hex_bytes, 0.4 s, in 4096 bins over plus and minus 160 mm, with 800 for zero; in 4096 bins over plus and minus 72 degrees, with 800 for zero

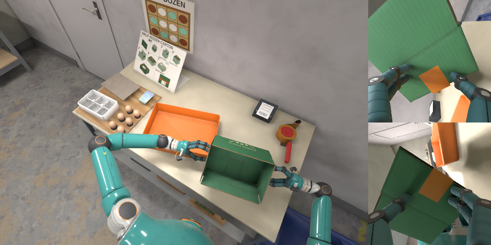R 383 926 346, -94 1 34, -5 98 -17, 77, tips 0 -47 144, 12 49 146, -12 45 146. L 103 928 446, 95 -1 -31, -5 99 -16, 79, tips 0 49 144, 12 -45 145, -12 -49 146. Base. Camera 1117, 0 83 56, 100 1 0

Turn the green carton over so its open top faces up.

8C79606817DD7E99C78168008008008008008008008008007CB97597D80979E6477E8800800800800800800800800800800800800
